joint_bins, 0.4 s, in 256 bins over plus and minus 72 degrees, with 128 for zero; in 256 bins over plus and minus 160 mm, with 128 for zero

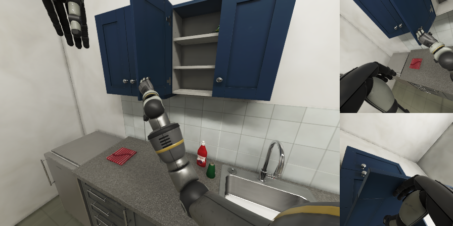R joints 49 9 -8 98 -23 -39 -30, 699 -253 1468, 74 -67 0, 51 57 64, 40, tips 13 13 104, 18 65 106, 4 66 105, -10 66 102, -23 68 92. L joints 149 14 -97 77 -69 94 -117, 431 -23 1601, 0 0 -100, -100 0 0, 81, tips 13 10 103, 18 -89 104, 3 -89 105, -11 -90 102, -24 -88 86. Torso joints 390. Camera 121 -45 1538, 83 -46 -31, -48 -88 0

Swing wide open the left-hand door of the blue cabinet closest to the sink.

130 127 126 124 123 129 132 129 128 128 128 128 128 128 128 128 128 128 128 128 128 128 128 128 128 128 128 128 128 128 255 128 128 128 128 128 128 128 128 128 128 128 128 128 128 128 128
